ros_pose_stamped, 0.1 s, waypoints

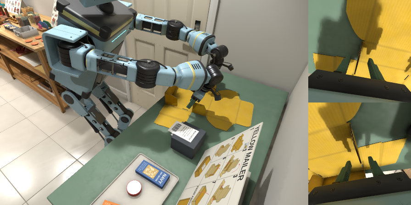R 576 -74 60, -39 5 -92, -16 -99 1, 51. L 656 148 51, -7 2 -100, -16 -99 -1, 50. Base. Camera 625 -886 715, -23 74 -64, 96 29 0
right_pose: {position: {x: 0.5758, y: -0.0745, z: 0.0604}, orientation: {x: -0.977, y: 0.081, z: 0.198, w: 0.010}}
right_gripper: {position: 0.0505}
left_pose: {position: {x: 0.6559, y: 0.1480, z: 0.0510}, orientation: {x: -0.996, y: 0.080, z: 0.038, w: 0.006}}
left_gripper: {position: 0.0501}
base: {forward: 0.0000, left: 0.0000, turn_left: 0.000}

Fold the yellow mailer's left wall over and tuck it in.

right_pose: {position: {x: 0.5756, y: -0.0751, z: 0.0593}, orientation: {x: -0.978, y: 0.082, z: 0.192, w: 0.009}}
left_pose: {position: {x: 0.6562, y: 0.1478, z: 0.0491}, orientation: {x: -0.996, y: 0.084, z: 0.037, w: 0.006}}
base: {forward: 0.0005, left: 0.0000, turn_left: 0.000}
